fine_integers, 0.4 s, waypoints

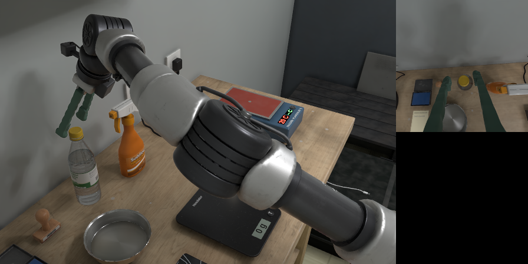R 63 -748 1120, 6 -49 -87, -99 -13 1, 56. Camera 559 -127 1623, -70 -41 -58, -51 86 1
6327,-74829,112042,20657,-18004,5370,5607

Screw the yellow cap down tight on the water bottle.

6270,-74831,111825,26222,-11142,6890,1297
